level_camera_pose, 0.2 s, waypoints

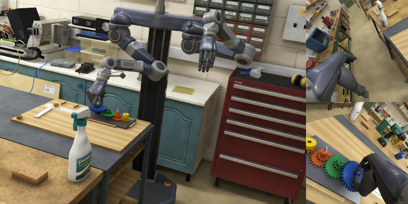R -212 659 1655, -1 100 -3, -33 -3 -94, 6, tips 18 32 107, 18 60 108, 7 45 62, -10 43 56, -22 41 51. L 266 364 1565, 0 100 0, 16 0 99, 96, tips 15 12 123, 21 -106 124, 4 -106 125, -13 -107 122, -28 -104 102. Base. Camera 724, 4 34 94, 99 -11 0
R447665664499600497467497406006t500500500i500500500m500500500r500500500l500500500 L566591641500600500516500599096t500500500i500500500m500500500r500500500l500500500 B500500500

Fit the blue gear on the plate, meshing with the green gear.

R447665664499600498464497407000t500503498i501493497m500499501l501500501
